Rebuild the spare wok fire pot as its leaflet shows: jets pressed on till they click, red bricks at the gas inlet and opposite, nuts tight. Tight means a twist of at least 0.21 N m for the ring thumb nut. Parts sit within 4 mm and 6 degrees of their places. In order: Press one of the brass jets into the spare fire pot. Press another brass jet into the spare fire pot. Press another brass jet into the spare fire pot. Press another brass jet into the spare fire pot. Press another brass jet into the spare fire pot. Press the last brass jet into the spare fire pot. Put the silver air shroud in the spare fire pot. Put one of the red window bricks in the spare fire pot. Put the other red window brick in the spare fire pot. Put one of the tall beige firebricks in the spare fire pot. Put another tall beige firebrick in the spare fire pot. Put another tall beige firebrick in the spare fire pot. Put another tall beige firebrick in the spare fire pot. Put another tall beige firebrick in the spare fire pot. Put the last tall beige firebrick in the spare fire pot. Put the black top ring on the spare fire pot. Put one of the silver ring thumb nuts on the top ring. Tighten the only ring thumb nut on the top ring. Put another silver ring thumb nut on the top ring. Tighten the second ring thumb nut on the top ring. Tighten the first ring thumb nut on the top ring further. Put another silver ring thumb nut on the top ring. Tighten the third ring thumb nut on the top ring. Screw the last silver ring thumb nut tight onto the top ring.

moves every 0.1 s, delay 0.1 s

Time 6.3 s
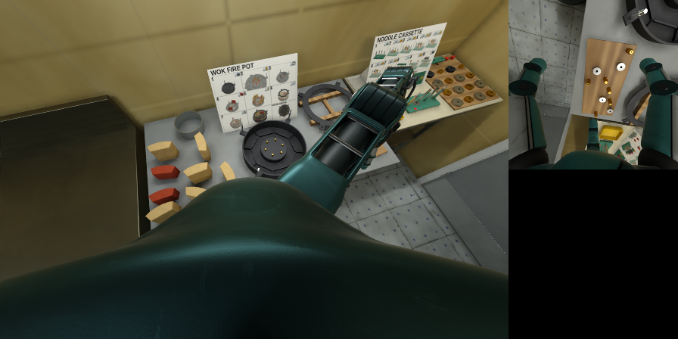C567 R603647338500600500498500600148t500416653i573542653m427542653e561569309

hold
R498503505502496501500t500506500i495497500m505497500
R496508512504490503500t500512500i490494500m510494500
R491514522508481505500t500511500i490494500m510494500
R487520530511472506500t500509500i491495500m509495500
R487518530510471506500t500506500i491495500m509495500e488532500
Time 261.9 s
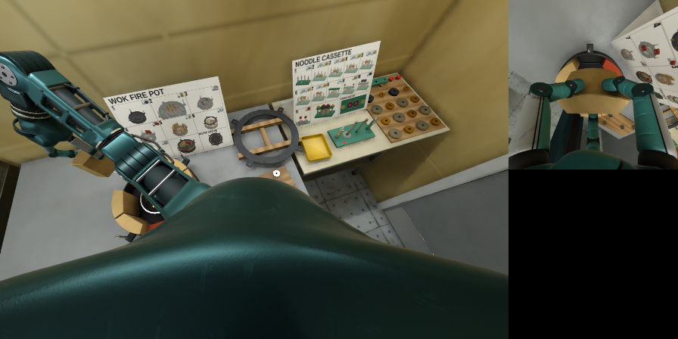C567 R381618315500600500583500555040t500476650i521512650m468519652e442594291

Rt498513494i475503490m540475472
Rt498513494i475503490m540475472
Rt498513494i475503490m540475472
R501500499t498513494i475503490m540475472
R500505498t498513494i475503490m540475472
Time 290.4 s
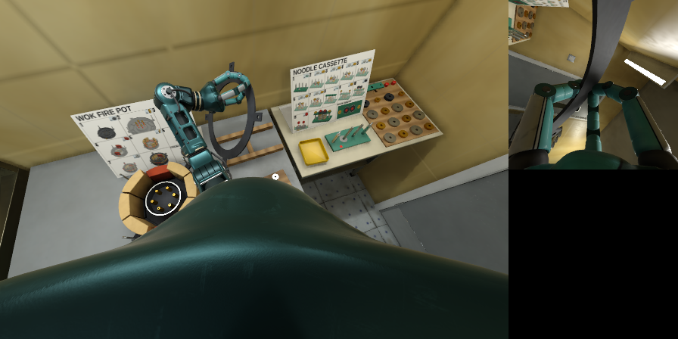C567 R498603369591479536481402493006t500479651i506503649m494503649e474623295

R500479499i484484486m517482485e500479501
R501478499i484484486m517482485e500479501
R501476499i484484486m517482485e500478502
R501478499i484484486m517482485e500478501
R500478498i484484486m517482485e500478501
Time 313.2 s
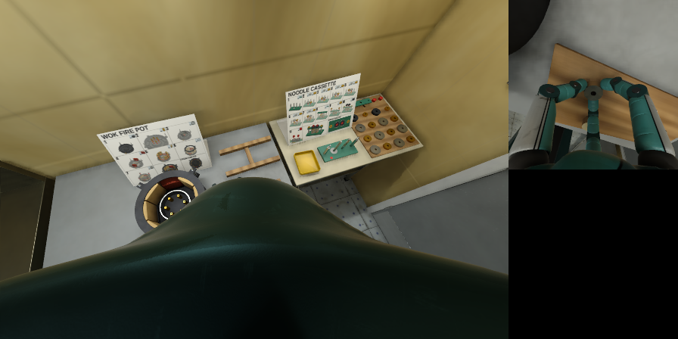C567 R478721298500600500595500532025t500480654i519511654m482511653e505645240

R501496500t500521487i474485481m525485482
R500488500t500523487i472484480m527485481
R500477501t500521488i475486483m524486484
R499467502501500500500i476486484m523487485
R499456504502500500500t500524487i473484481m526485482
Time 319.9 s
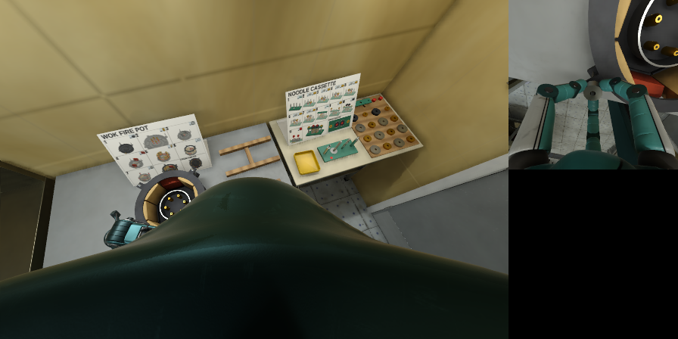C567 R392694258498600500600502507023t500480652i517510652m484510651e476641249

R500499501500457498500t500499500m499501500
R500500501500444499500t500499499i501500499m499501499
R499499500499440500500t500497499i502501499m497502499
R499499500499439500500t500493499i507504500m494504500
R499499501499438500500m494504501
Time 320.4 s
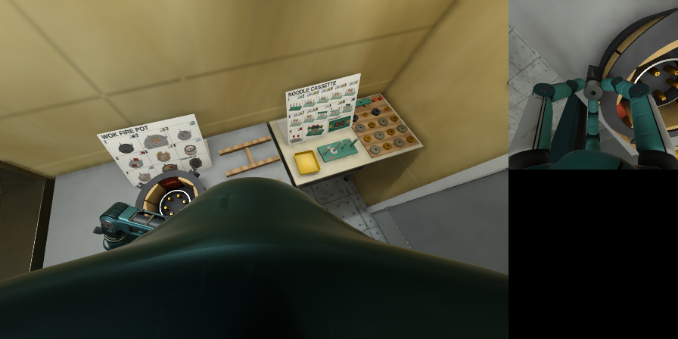C567 R392694258501600500561499579030t500476652i520511651m480511651e468637254

R499500501500438500500t500496501
R499499500500439500500i502501501
R499499500500439499500
R500499500500439499500
R500499499500457499500t500506500i495497500m505497500
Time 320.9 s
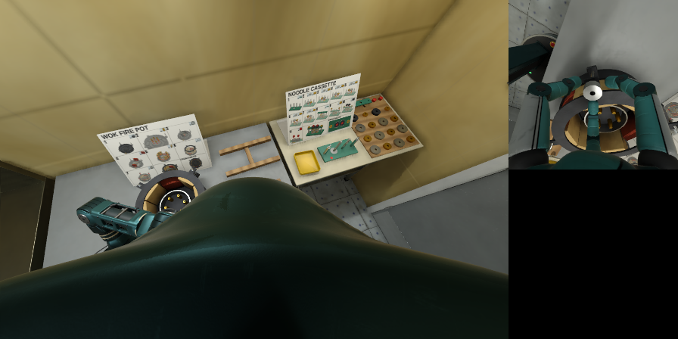C567 R392694258500600501457499590042t500470653i526515653m475514652e449624259

R501500499500486499500t500511500i490494500m510494500
R501501500500518500500t500512500i489494500m510494500
R500501501500543500500t500509500m507496500
R500500501500557501500t500509496i490494494m511494494
R500501501500562500500t500520488i476486483m525486482
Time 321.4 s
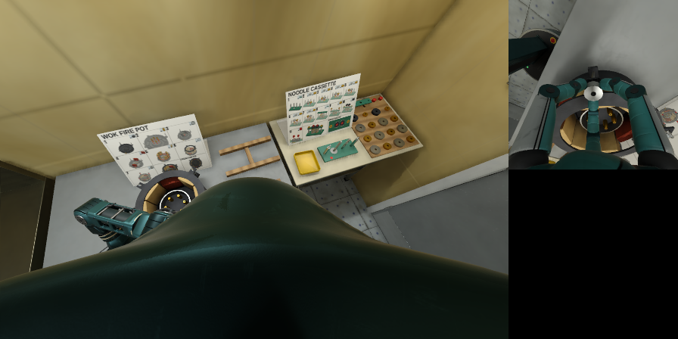C567 R391694258501600500468500595025t500479654i518510654m482510654e446622259

R500501501500563500500t500529480i466480471m535480470
R500500501500563500500t500528482i466481473m534481473
R501499501500563501500
R502499501501563501500i468481475
R502499501501561501500
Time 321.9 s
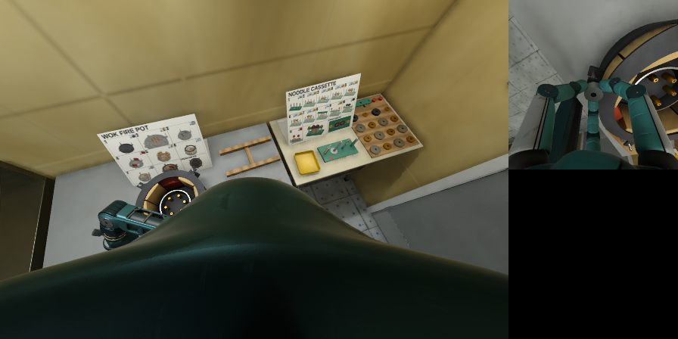C567 R392694258502600500562499578021t500481651i516509651m483510652e466636255

R502499500501559501500
R501498500500545502500t500515492i480489488m520488487
R501498500500518502500t500501499i498499499m502499499
R501498500501489501500t500499500i501500500m499500500
R501498500501465500500t500499500i501500500
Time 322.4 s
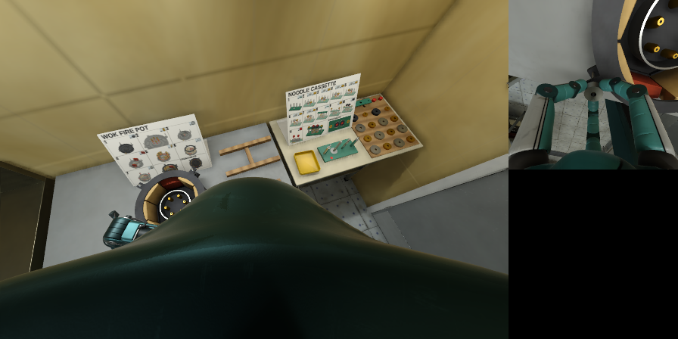C567 R392694258500600499599500511025t500479652i518510652m482510652e474640250

R501499500500449500500t500499500i501501500m499501500
R500499501500442500500t500499500i501501500m498501500
R499499501500439500500t500493500i506504500m493504500
R499499501499438500500t500492500i507504500
R499500500499438500500
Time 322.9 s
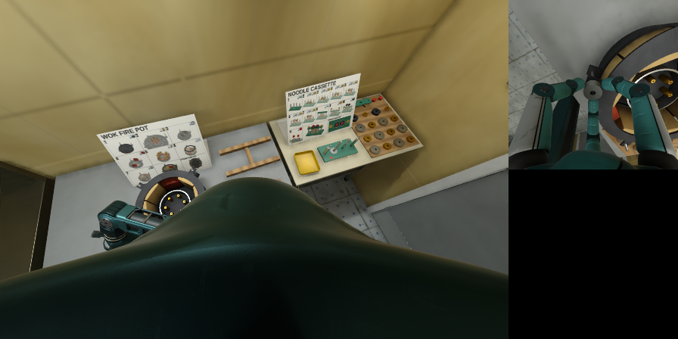C567 R392694258501600501549499587035t500473652i522513652m478513652e466636255

R499500500499439500500t500498500i502501500
R499499500500439500500
R500499500500439499500
R500499499500447499500t500503500i497498500m503498500
R500499499500474499500t500509500i492496500m508496500
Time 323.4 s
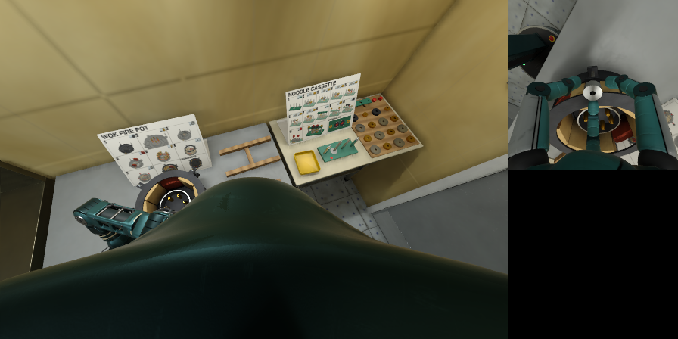C567 R392694258500600500445500584043t500470652i526515652m474515652e446621259

R500500500500505500500t500511500i490494500m510494500
R501501501500535500500t500511500i490494500m510494500
R501501501501553500500t500501499i498499499m502499499
R501501501500561500500t500509495i488493493m513492492
R501501500500562500500t500521488i475485482m526485482
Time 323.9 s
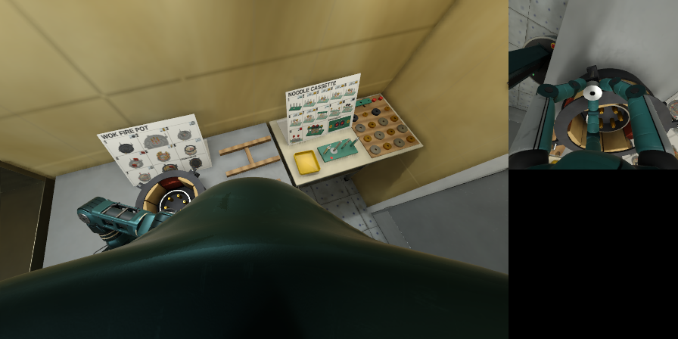C567 R391694258501600501481499598025t500478652i518510653m482510653e449624259

R500500500500562501500t500528483i467481474m533481474
R500500499500563501500
R500499499500562501500i469482476
R500499499500561501500
R500499499501559501500
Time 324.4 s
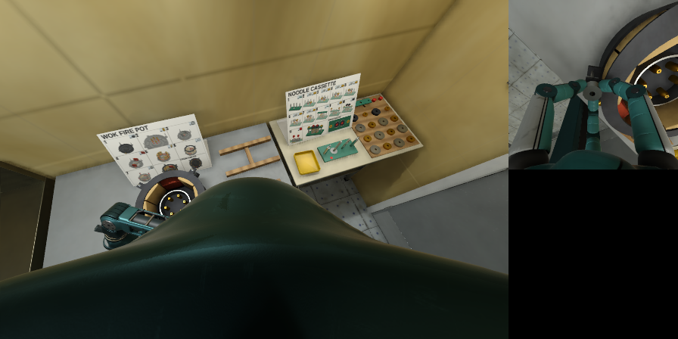C567 R392694258502600499580499560021t500480651i516509651m484509651e468637254

R499499499501553501500
R499499500501534501500
hold
R499499500501503501500
Rt500522488i475484482m525484482
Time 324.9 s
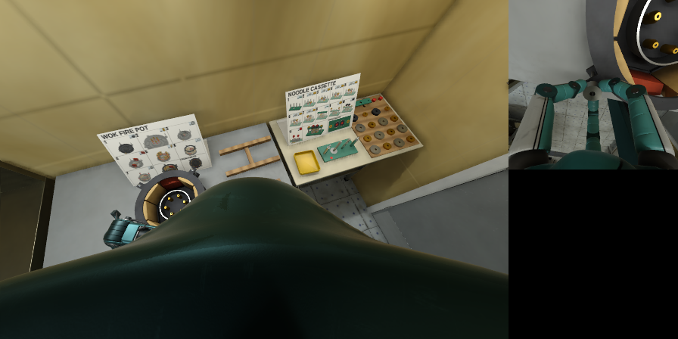C567 R392695258500600499600500503021t500480651i516509651m484509651e474640249

R499499500500500500500i476485483m525484483
Rt500524486i472483479m528483479
Rt500527484i469481476m531481476
R499499500500499500500t500521489i476485483m524485483
R499498500500494500500t500507497i491494496m509494496
R499498500500487500500t500499500i501500500m499500500
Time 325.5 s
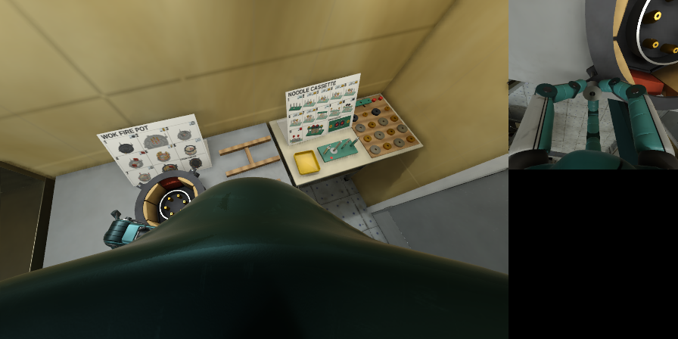C567 R392695258500600499600500503021t500480651i516509651m484509651e475640249

R499498500500470500500t500499500
R499499500500454500500t500499500i501501500m499501500
R499500500500443500500t500498499i501501499m498501499
R500500500500440500500t500494500i505503500m494503500
R500500501500438500500t500493500i507504500m493504500
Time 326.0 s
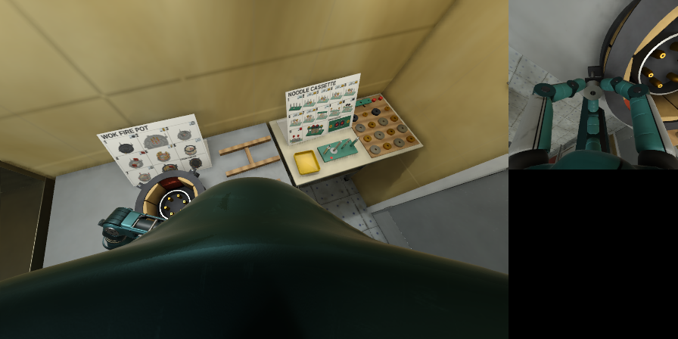C567 R392694258501600500581499559028t500477651i519511652m481511652e470638253

R500500501499438500500t500496501m495503501
R500500500499438499500m497502501
R500500500500439499500t500500501
R500500500500439499500
R500499500500441499500t500501500m501499500
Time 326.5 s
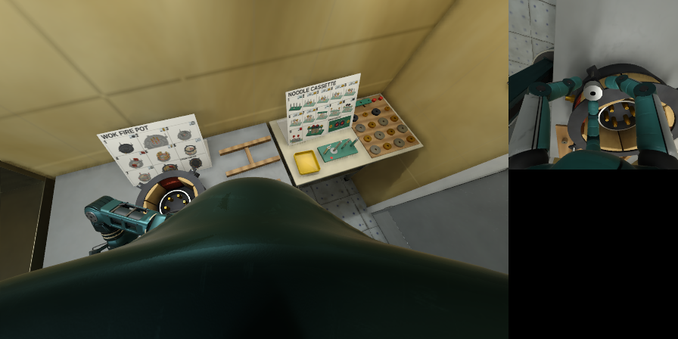C567 R392694258500600501483499599042t500471652i526515652m475515652e452626259

R500498499500462499500t500507500i495497501m506497500
R501499499500492499500t500512500i491495501m510494500
R501500500500524500500t500512500i490494500m510494500
R501500501500547500500t500505500i489494500m509495500
R500500501500559500500t500509495i490494494m510494494
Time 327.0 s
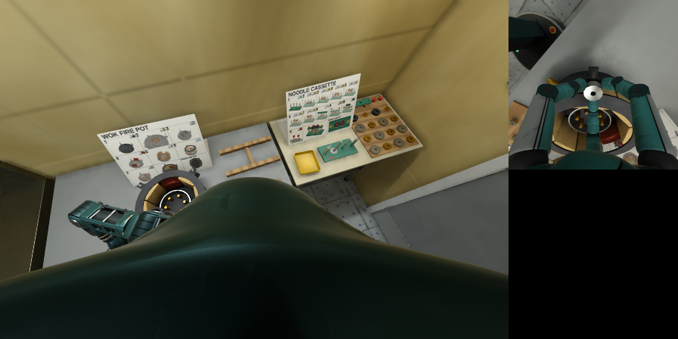C567 R392694258501600500445500584026t500479654i519511653m482511653e444619259

R500501501500562500500t500520488i478487484m524486483
R501501501500562501500t500530480i467481471m534480470
R501500501500562501500t500529482i468481474m533480472
R501499501500563501500t500527483i469482476
R502499501500563501500
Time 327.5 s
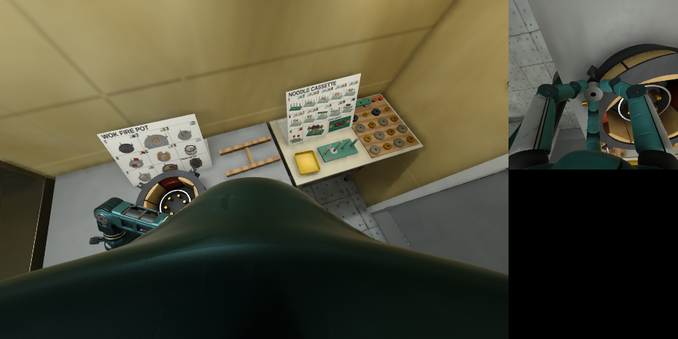C567 R392694258501600500547499588021t500481651i516509651m483510652e464634256

R502499500501560501500
R502499500501558501500t500526484i470483477m532481475
R501498500500540501500t500513494i484491491m517490490
R501498500500513501500t500499500i499500500m501500500
R501499500501483500500t500499500i501500500m499500500
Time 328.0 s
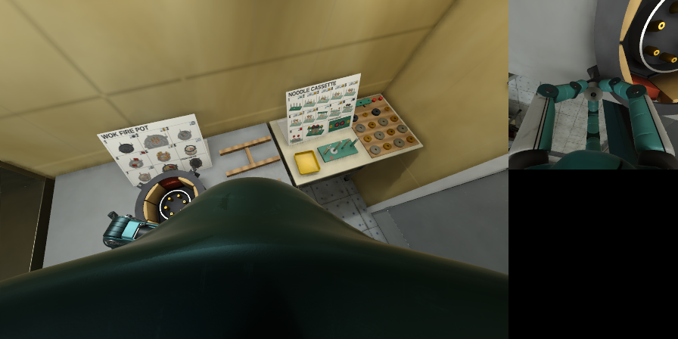C567 R392694258501600499600500509022t500481651i517510651m483510652e475640250

R501499500501460500500t500499500i501500500m499500500
R501500500500447500500t500499499i501501499m499501499
R501500500500441500500t500498499i502501499m498501499
R499499501500439500500t500493500i507504500m494504500
R499499501499439500500t500492501i507504501
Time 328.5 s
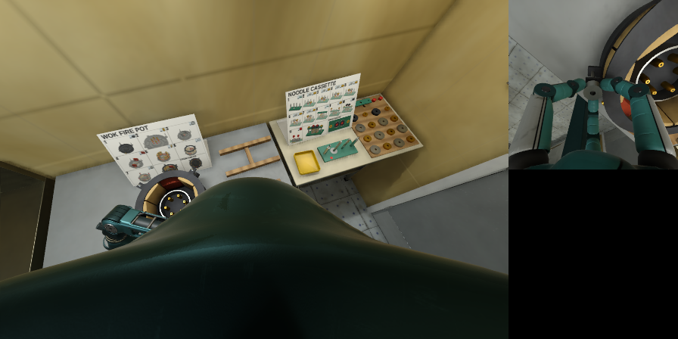C567 R392694258501600501572499569028t500477651i519511651m481511652e468637254

R499500501499439500500t500495501
R499500500499439500500
R499499499500438499500
R500499500500438499500
R500499500500452499500t500505500i496498500m504498500
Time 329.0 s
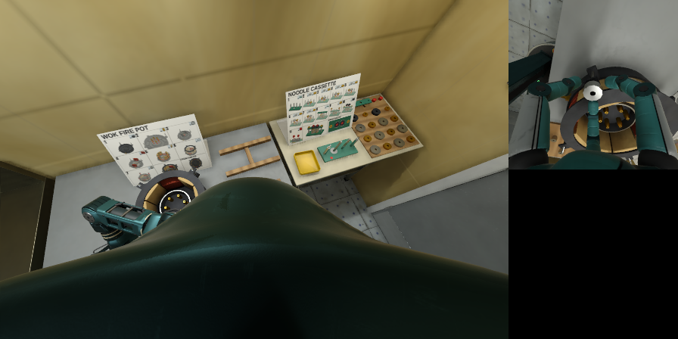C567 R392694258500600500470500595043t500470652i526515652m475515652e449624259

R500499499500481500500t500511500i491495500m509495500
R500500500500512500500t500512500i490494500m510494500
R501500501500539500500t500512500i490494500m510494500
R501500501500555500500t500504498i496498498m505497497
R501501500500562500500t500515491i483490489m519489488
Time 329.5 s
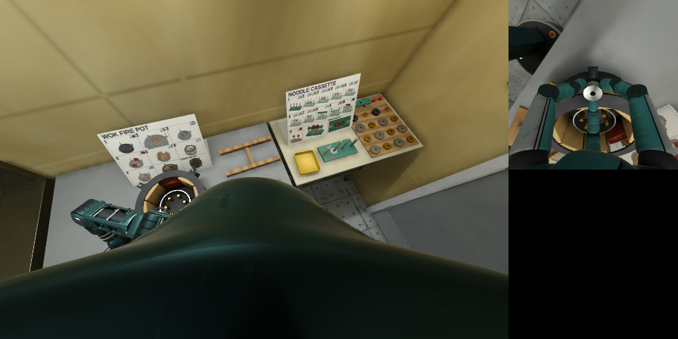C567 R392694258500600500447500585026t500479653i518510653m481511653e446621259

R500501500500563500500t500526483i471483477m531482476
R500500500500563500500t500528482i468481474m533481473
R500499500500562501500
R500499500501561501500i469482476m532481475
R500499500501561501500
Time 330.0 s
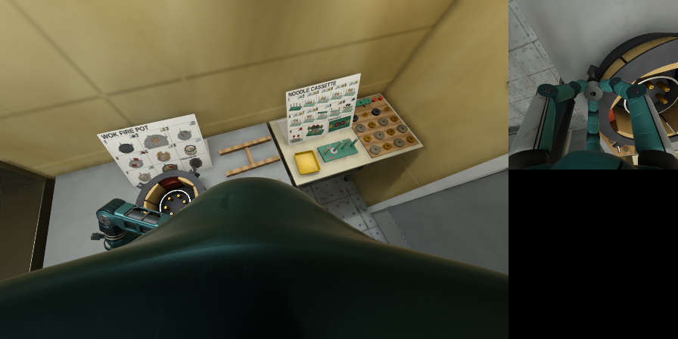C567 R392695258502600500559499580022t500481651i516510651m483510651e465635256

R500499501500559501500
R500498501500550501500
R500498500501529501500
R500498500501510501500
Rt500523487i472484480m528483479
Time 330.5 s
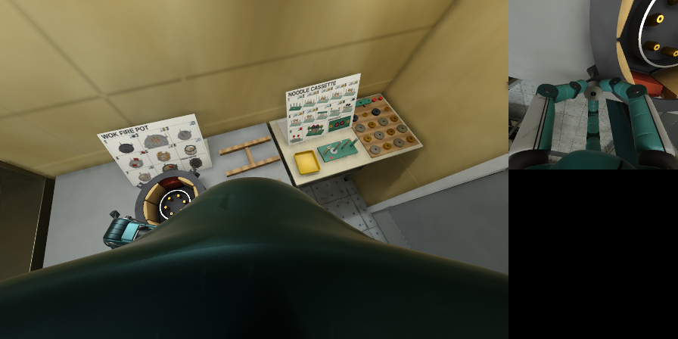C567 R392695258501600499600499506022t500481651i517510651m483510651e475640250

R500498501t500519490i477486485m524486484
Rt500522488i474484481m527484481
Rt500525486i470482478m530482477
R500498501500498500500t500517491i479487487m522487486
R500498501500494500500t500504499i495497498m505497498
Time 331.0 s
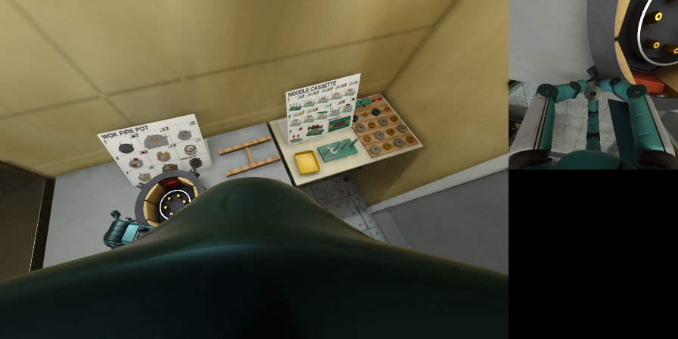C567 R392695258500600500600500503022t500481651i517510651m483510651e475640249

R500499501500484500500t500499500i501500500m499500500
R501499501500466500500t500499500i501501500m499500500
R501500501500451499500t500498499i501501499m499501499
R500500500500442499500t500499499i502501499m499501499
R500500500499439499500t500494499i506503500m494503500
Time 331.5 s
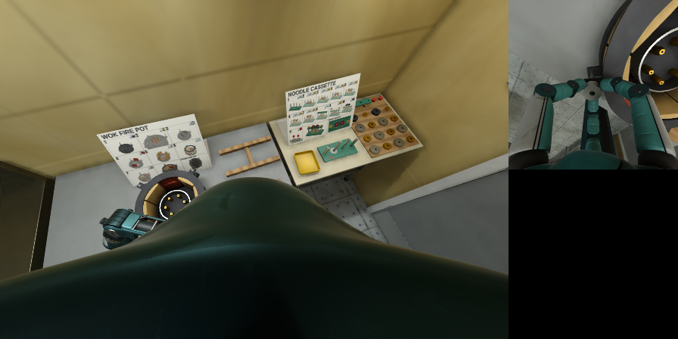C567 R392694258500600501589499545027t500478652i519511652m481511652e472639252

R500500500499439500500t500493500i506503501
R500500500499439500500t500494501i505503501m495503501
R500500499499438499500t500498501
R500499499499438499500
R499499499500439499500
